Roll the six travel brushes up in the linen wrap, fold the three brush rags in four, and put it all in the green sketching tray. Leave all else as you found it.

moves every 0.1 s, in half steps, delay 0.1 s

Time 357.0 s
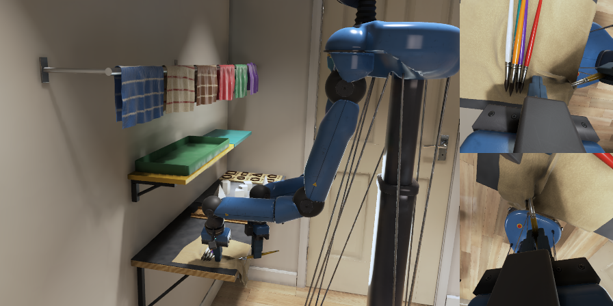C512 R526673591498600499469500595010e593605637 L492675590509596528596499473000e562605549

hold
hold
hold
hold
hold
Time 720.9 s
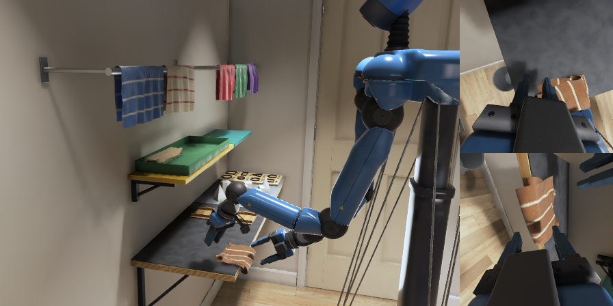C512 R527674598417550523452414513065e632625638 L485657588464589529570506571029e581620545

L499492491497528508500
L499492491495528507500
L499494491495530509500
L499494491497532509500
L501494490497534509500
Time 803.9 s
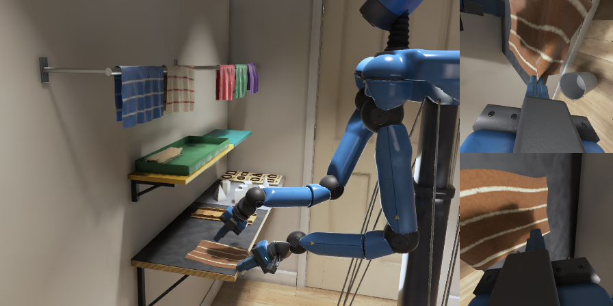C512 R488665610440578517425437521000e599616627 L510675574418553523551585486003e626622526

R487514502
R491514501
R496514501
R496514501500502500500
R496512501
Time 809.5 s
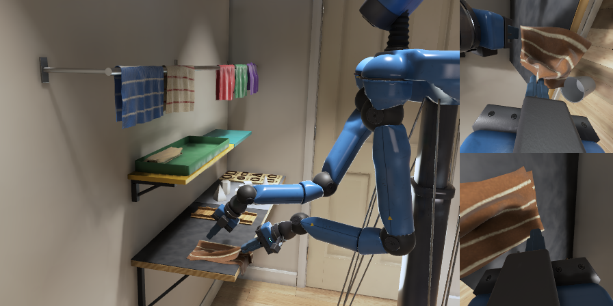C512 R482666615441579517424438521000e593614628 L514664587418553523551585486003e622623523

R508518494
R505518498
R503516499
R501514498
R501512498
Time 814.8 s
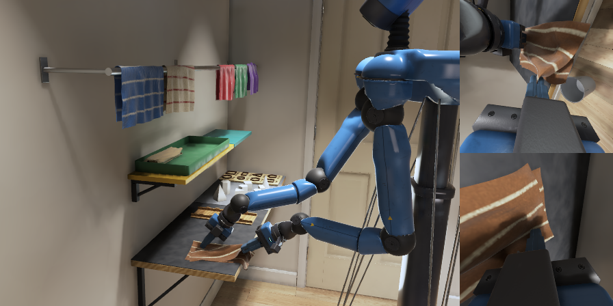C512 R475674614439579511423438514000e586610627 L514664587418553523551585486003e622623523

hold
hold
hold
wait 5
R499490497492498499500
R498480493483496500500 L500502500
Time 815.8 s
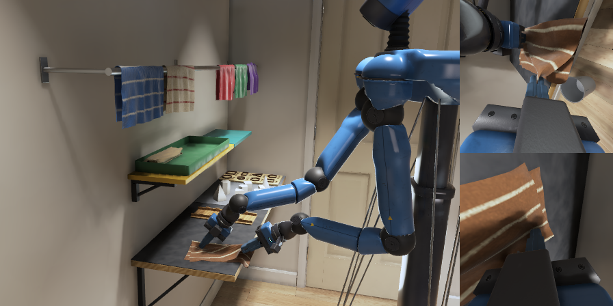C512 R475674614439579511422439515000e585609627 L514664587418553523551585486003e622623523

R499476491481496500500 L499502497
R500480489484498498500 L499502497
R498488487 L501502498
R498496482 L501504498
R497498473 L499504497
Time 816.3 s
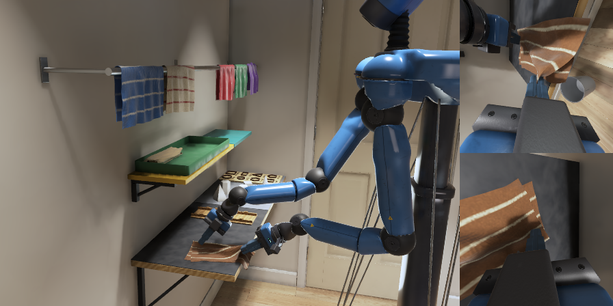C512 R474670611440580499422441521000e586610629 L513665587418553523551585486003e623623523

R496500471 L499502497
R496500469 L499502497
R496498464497500501500 L501504498
R495498466 L501504498
R496500469 L499506496
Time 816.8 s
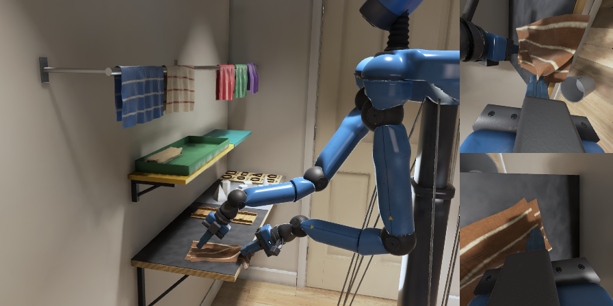C512 R473670602440580499422441522000e584608626 L513666586418553523551585486003e623623523

R496500475 L499506496
R497500480 L499504497
R496502486 L499504497
R497508490 L499506497
R498514493 L499506497
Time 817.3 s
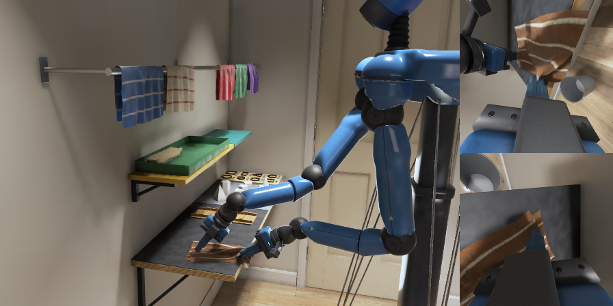C512 R472670597440580499422441522000e581606623 L513667585418553523551585486003e623623524

R500518494 L499504497
R499514496 L501504498
R499510497 L501504498
R498506499 L499502497
R496502501 L498502499
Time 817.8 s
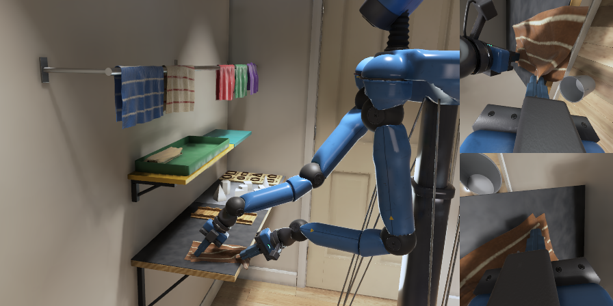C512 R471674595439580499422441522000e579604621 L513669585418553523551585486003e623623524

R492500504 L496502501
R488502504 L493504502
R486500504 L491506501
R488500504 L492506499
R490500505 L494504500
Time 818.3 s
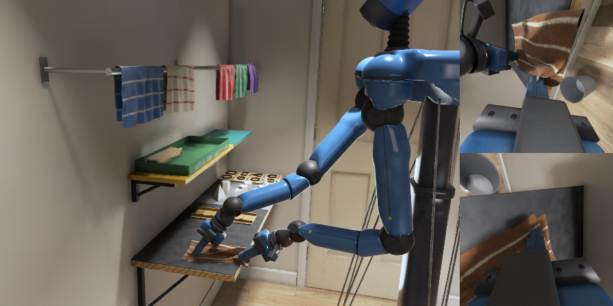C512 R469674596439580499422441522000e576601621 L511670585418553523551585486003e622623525

R490500503 L496502501
hold
hold
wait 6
L502506494
L504512489
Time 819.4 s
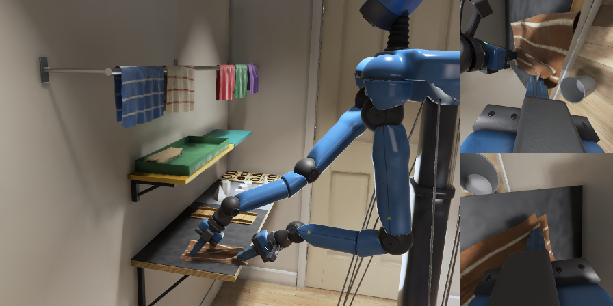C512 R467674596439580499422441522000e574599621 L510670585418553523551585486003e622623526

L505512491
L505510493
L501510496
L501508498500500500510
R502496501 L501506498501500498506
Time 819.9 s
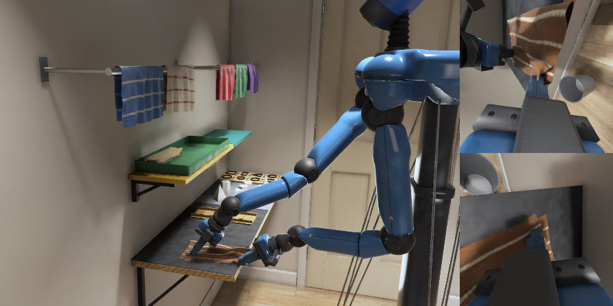C512 R467674596439580499422441522000e574599621 L511674583418553523551585486003e623623525

R505490504 L503506499499500497511
R508482507 L503506499499500497500
R511478510 L500508500499500496517
R511476510 L500508500
R513478511500500500510 L500508500499500497517
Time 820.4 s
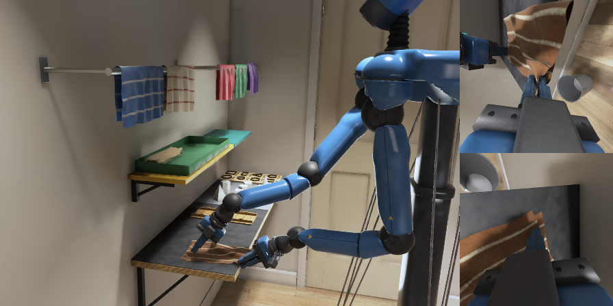C512 R469671598440580499422441522000e578603622 L511676582420555523553584486008e622623525

R519482513502500501508 L502506501497500497500
R522484514502500501512 L502504501499500497506
R526484518 L503504499
R531484520502502501513 L503506499499500497505
R537486522504502501500 L504506499
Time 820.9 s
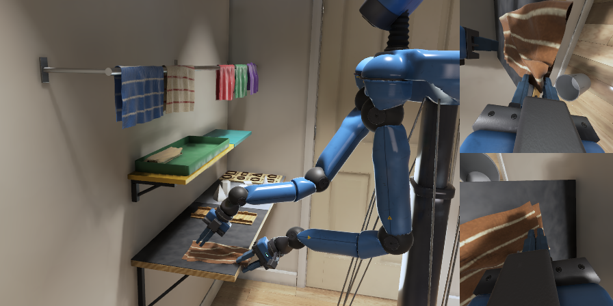C512 R474665602439580499422441521006e586609626 L512677582421557522555582485031e622623526

R539486520503502503516 L504504499501500498505
R541486521503502503500 L504504499501500498500
R544488520504502501505 L504504499499500497506
R544490520506502502500
R545490518505504504506 L503502499500500500505
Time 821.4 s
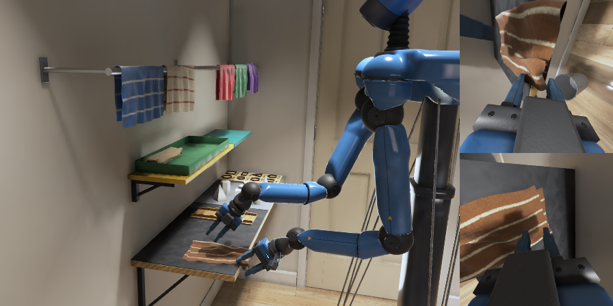C512 R486662608438578503424439521029e599617629 L513679582422559522557581484047e622623526

R544494514503504503500
R541496510503502503504
R542500508505502504500
R542504507505502504505 L502498501500500500503
R545508505504502506500 L501498503502502501500
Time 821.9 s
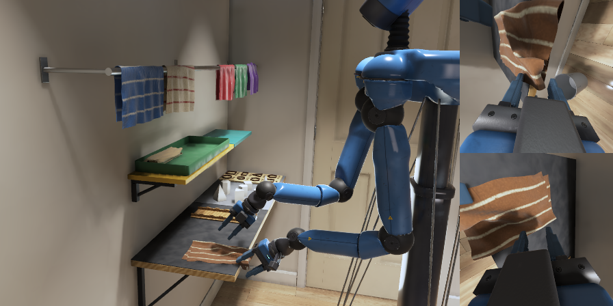C512 R498660611435576508426435520039e611621633 L513679582422559522557581484052e622623526

R548512502504502508504 L499496502501502503500
R549516500504502508500 L499496502501502503500
R548518502506502508504 L501496504503502503500
R548518502506502508500 L501496504503502503500
R545518499503502510504 L501496504503502503504
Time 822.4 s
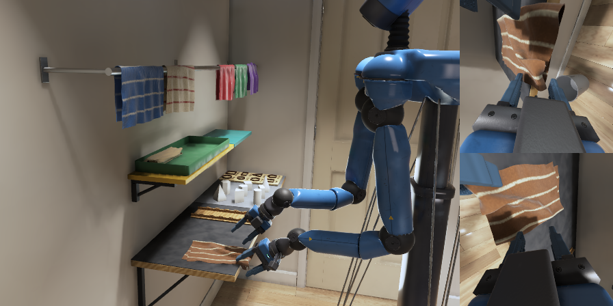C512 R511664612431571512431430518052e625624637 L513678583421557524555582485055e623623525

R540518500503502510500 L498494506502502505500
R536516500504500508504 L499496504502502505505
R528512499502500505500 L501496504
R522510499 L501496503502502501500
R513504500501500503500
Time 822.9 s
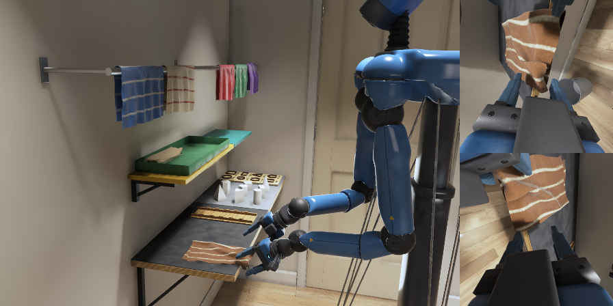C512 R522668612426565515437424517060e636625641 L513677584420554527552584486060e623623525

hold
R500500500500500500500
hold
hold
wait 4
L494504504503504503500
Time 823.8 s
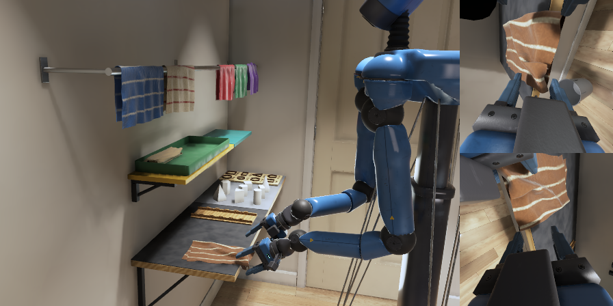C512 R524669612425564515438424517060e637625642 L513677584420553528551585486060e623623525

L491508507506508506497
L492506506506508506500
L494504504505506504500
L497500503503504503500
L502494501501502503487
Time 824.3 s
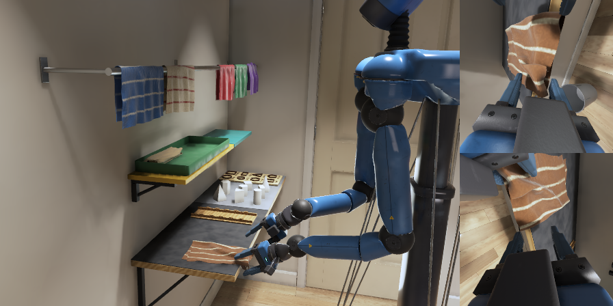C512 R523669612425564515438424517060e637625642 L511679586420549534547587487057e623623526

L507490498
L510488497500500500482
L512488496
L510488497
L505492498
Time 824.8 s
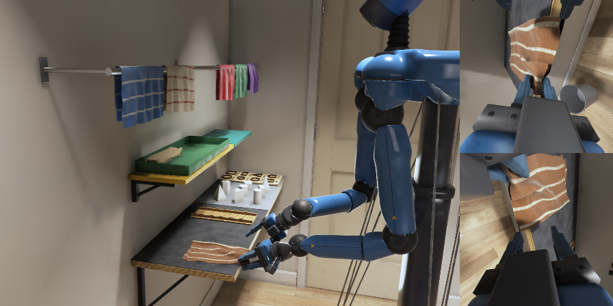C512 R524669612425564515438424517060e637625642 L513676585420548535546588487026e625622525

hold
L500500500
hold
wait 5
L501498503
L501496504500500500474
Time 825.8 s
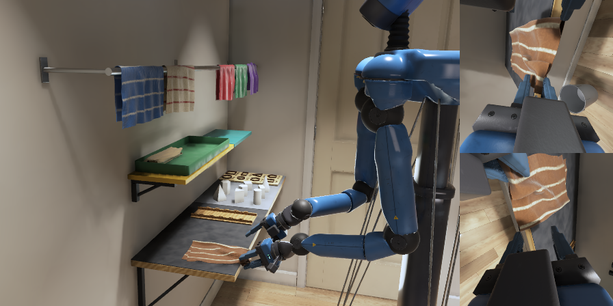C512 R524669612425564515438424517060e637625642 L514675585419548535546588487026e626622525

hold
hold
hold
hold
L500500500
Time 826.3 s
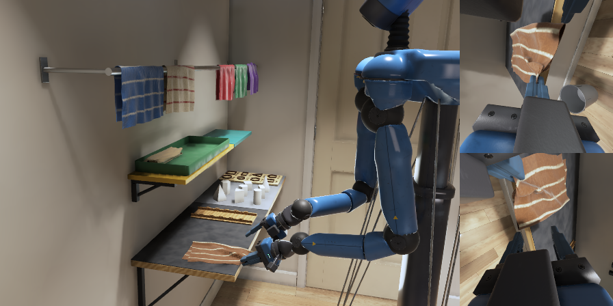C512 R524669612425564515438424517060e637625642 L514675585419548535546588487003e626622524

hold
hold
R496504492497498501500
R493508485497496503500
R492512482496494505500
R490514480494494504500
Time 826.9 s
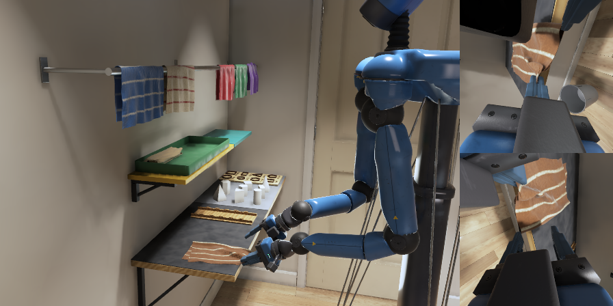C512 R522670610424563513439423517060e637625642 L514675585419548535546588487003e626622524

R490514481494494504500
R492514482496494505500
R491518484499496504500
R489518483499498504500
R490516488
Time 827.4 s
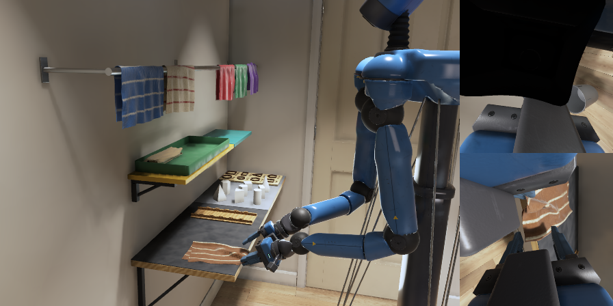C512 R520675605421560507441421516060e635625641 L514675585419548535546588487003e626622524

R494518492
R498516495
R499514497
R500512500
R500512500
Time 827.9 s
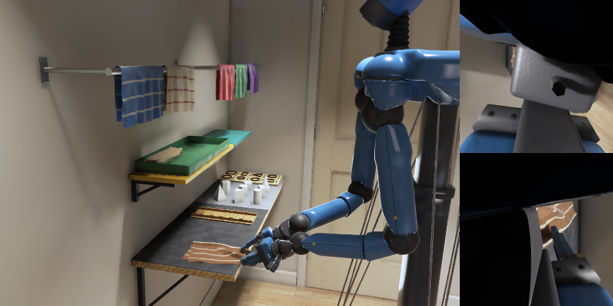C512 R518679603420560506442420517060e632625639 L514675585419548535546588487003e626622524

R500508500
R499506502
R501504504
R502500505
R505500510502500501500
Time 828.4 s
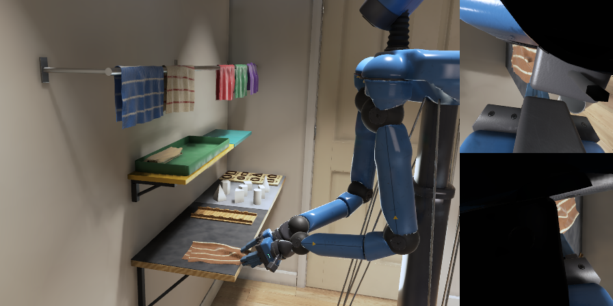C512 R518681604420560506442420517060e632625639 L514675585419548535546588487003e626622524

R505500515
R504500518500502500500
R504500518500504500500
R505498517503502499500
R505498517
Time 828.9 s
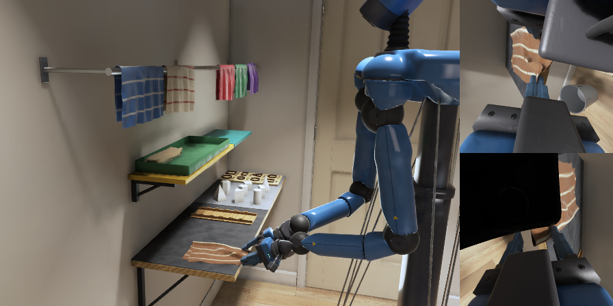C512 R520681608420560508442420517060e634625640 L514675585419548535546588487003e626622524

R504500512502502501500
R503498510
R502490507501502503500
R500482506503504503500
R500478506504504506500
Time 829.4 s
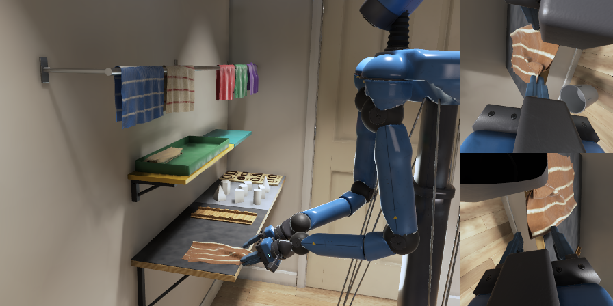C512 R520680611420559511443419516060e636625641 L514675585419548535546588487003e626622524

R502480507504504506500
R503488503503502503500
R500494500
hold
hold
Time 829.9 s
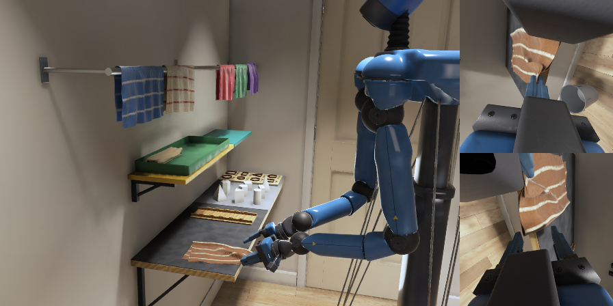C512 R521676612418556514446417515060e637625642 L514675585419548535546588487003e626622524

hold
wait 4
R498498493497496501500 L500500500501502498500
R499498485496494501500 L500500500501504498500
R499498478494492500500 L500502500503506499500
R499496474492488499500 L500500500504508499500
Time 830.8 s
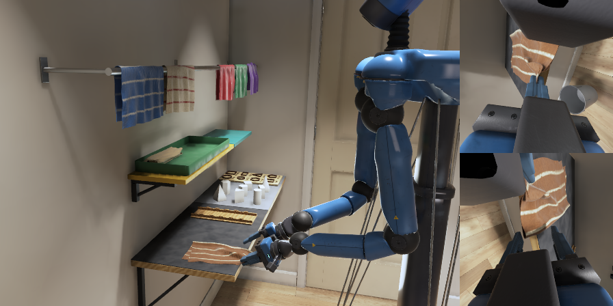C512 R520676610418556510446417515060e637625642 L514675585421548537547587487003e626622525

R497496473492488499500 L500500500503508497500
R497496473491488501500 L500500500503508497500
R497496471491488501500 L500500500504508499500
R497496473492490499500 L500500500504506499500
R494500470492490499500 L500502500503506499500
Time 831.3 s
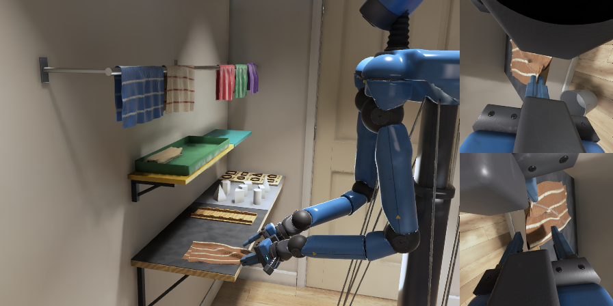C512 R520675602417556496444419516060e637625642 L514675585424547545547587487003e627622526

R494504470494490500500 L500500500503508499500
R496506475494492498500 L500500500503508499500
R499508480496494499500 L499500502503506499500
R498512489
R499514496
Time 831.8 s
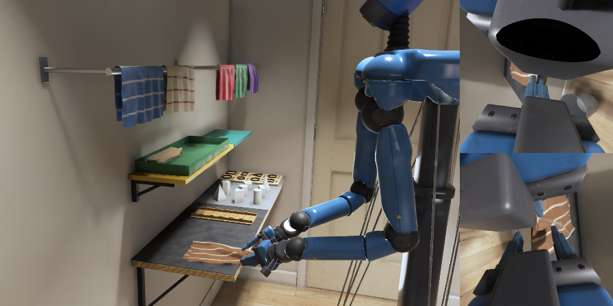C512 R519677596418556488442420516060e635625641 L514675585427547550547587487003e627622528

R502516501498500499500
R502516501
R502514501
R500510500
R499506502
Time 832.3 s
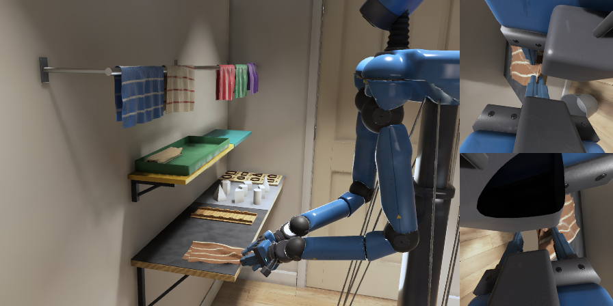C512 R519681596418556487442420516060e634625640 L514675585427547550547587486003e627622528

R501502504502502501497
R503500510504504499500 L500500500500498500500
R504500514504506499500 L500500500498496499500
R503500516504506499500 L500500500498496499500
R504502518506508500500 L500500500498496499500
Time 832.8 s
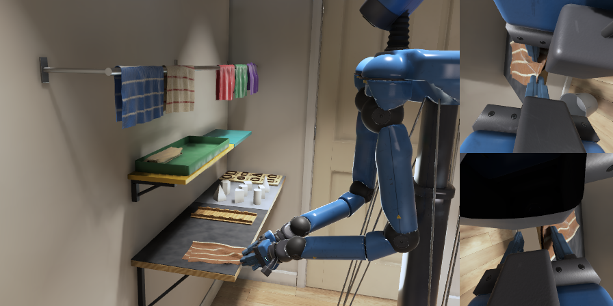C512 R519681598418557491443420516057e634625640 L514675585426547549547587487003e627622528

R503502520506510500500 L500502500497496501500
R503500522506510500500 L500502500497496501500
R505500523506508500500 L500500500498494499500
R505500521506508500500 L500500500496494501500
R502500518504508499500
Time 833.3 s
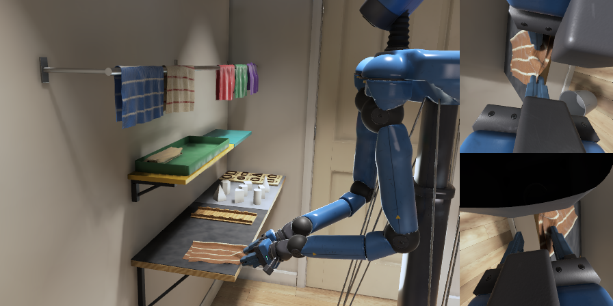C512 R520681604418557501444418516057e635625641 L514675586424548544547587487003e627622527

R503500516504508499500 L500500500498496499500
R502500511504506499500
R501500509504504499500 L500500500500498500500
R501500504
hold
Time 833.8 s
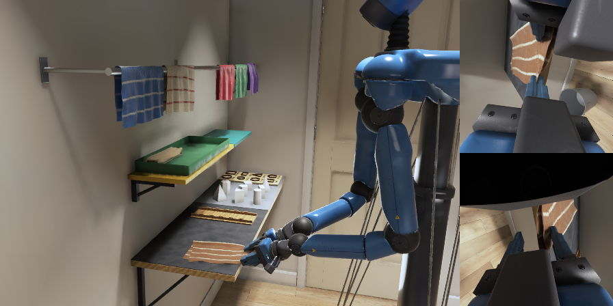C512 R521681607418557508445418515057e635625641 L514675586423548542547587487003e627622526

hold
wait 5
R499498502501500503493
R497496503502502507487
R497496503503502510500
R497496503505502510488
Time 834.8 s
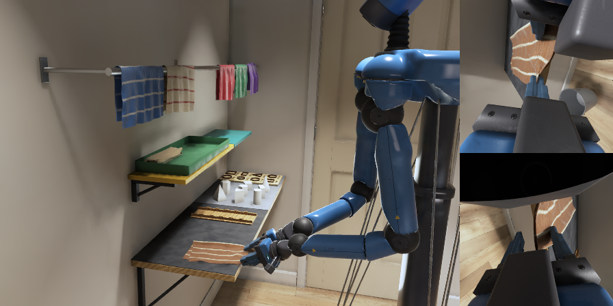C512 R521681608417554509447416515050e635625641 L514675586423548542547587487003e627622526

R499498504504502508500
R499500504502502505493
R497496503
R499498502500500500493
R499496502
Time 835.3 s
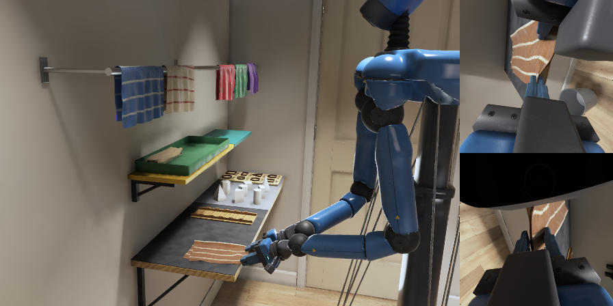C512 R520679608413548512453412513032e635625641 L514675585423548542547587487003e627622526

R501496503499500497492
R499494502
R499498502
R499500502500500500500
hold
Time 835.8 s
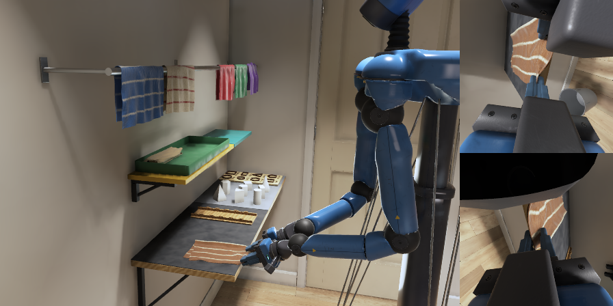C512 R519678608413548512453413513019e636625641 L514675586423548542547587487003e627622526

hold
R500498500
R500486500
R502478501
R502484501
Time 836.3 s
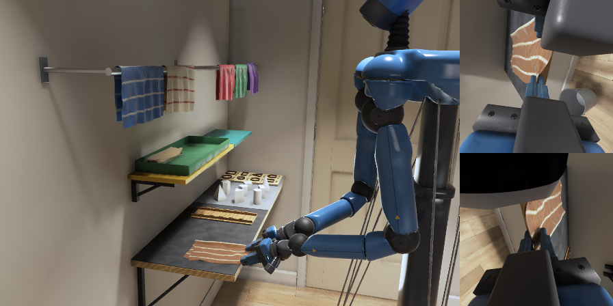C512 R520676609413548511453413513019e636625641 L514675586423548542547587487003e627622526

hold
hold
R500500500500500500482
hold
hold
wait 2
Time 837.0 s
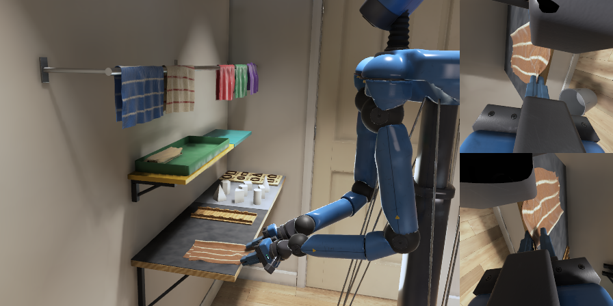C512 R520675609413548512453413513011e637625642 L514675586423548542547587487003e627622526

hold
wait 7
R500492500 L501492498498498499500
R503484499499498497500 L501484498
R505478498 L503478499499498497500
R503474499499498497500 L503474499
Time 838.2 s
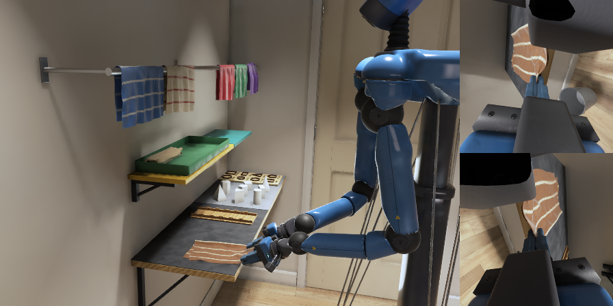C512 R520673609414549511452413513007e637625642 L514673585423549541547587487003e627622525

R503472499 L502470501499500497500
R502468501499500497500 L502468501497498497500
R499466502499500497500 L499466502
R497462503499500497500 L495462502499500497500
R495456502499500497500 L492456504
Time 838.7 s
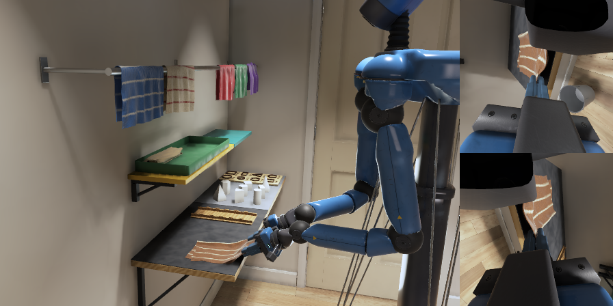C512 R520665608415551509450414514007e639625643 L514665585423551539550585486003e628622524

R490452503499500497500 L490452505499500497500
R487450506499500497500 L489450507
R487450508 L487448508501500498500
R487448508 L487450508501500498500
R487448508 L488450509
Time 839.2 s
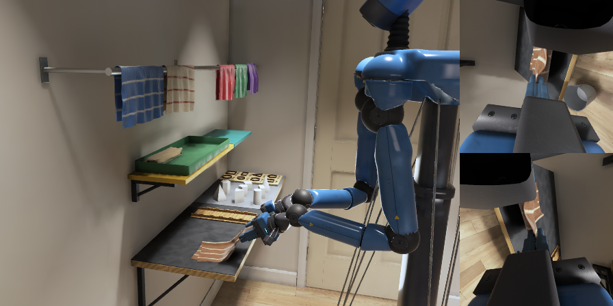C512 R518652610416553509448416514007e638625642 L512651587425553539552584485003e626622526

R488450510 L490450511
R490452511 L489452513
R490452516 L488452517
R489450519 L489450519
R488450521 L490452522499500502500
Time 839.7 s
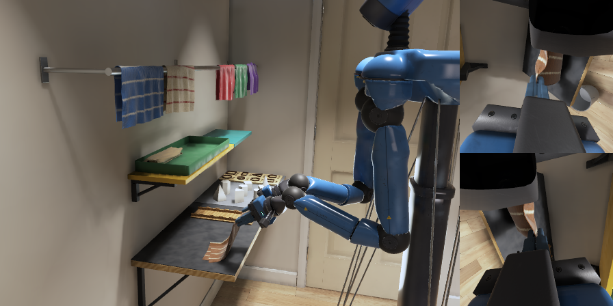C512 R515638613416553509448416514007e635625640 L508638590425553538552584485003e620624528

R489452524501502503500 L489452524501500503500
R493454525 L491452526501500503500
R492454527501500503500 L492454527
R492454527501500503500 L492456527501500503500
R494456528 L494456528
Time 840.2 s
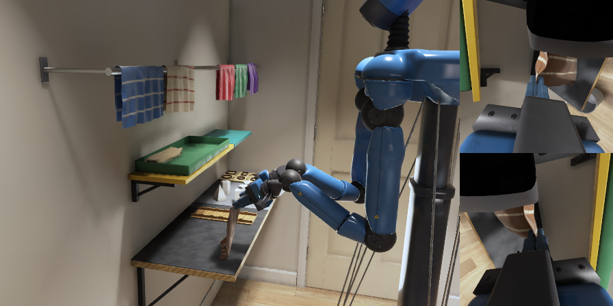C512 R512624620415552509449415514007e631625639 L506625597424552538551585486003e612625533

R494460528501500503500 L494458528
R496462528 L496462528499500502500
R497462531499500502500 L497462531
R499462532499500502500 L499462533501502503500
R501462534501500503500 L499462533
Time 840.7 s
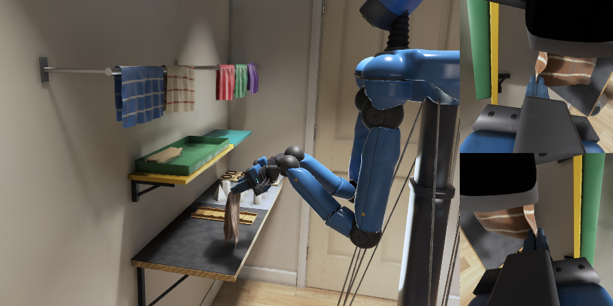C512 R511613628414550509451414514007e628624639 L504613605423551539549586486003e603625539

R500464536501502503500 L500464536501500503500
R499464538501502503500 L501466539
R501466539501500503500 L501466539501500503500
R503466539 L503466539501500503500
R503466539501500503500 L502468541
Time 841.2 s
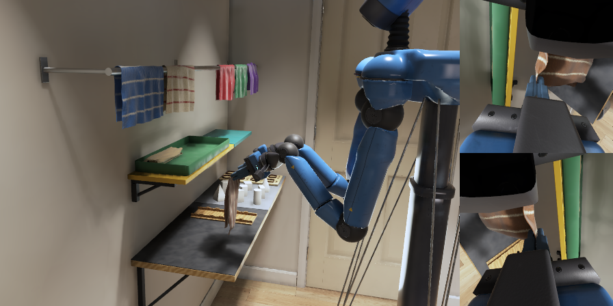C512 R511603638413548510453413513007e624624639 L504603615422548539547587487003e596623547

R502468541 L502468541501500503500
R502470541499500502500 L502468541
R500468540501500504500 L502468541501500503500
R500468540 L500470540
R503470539 L502470541501502503500
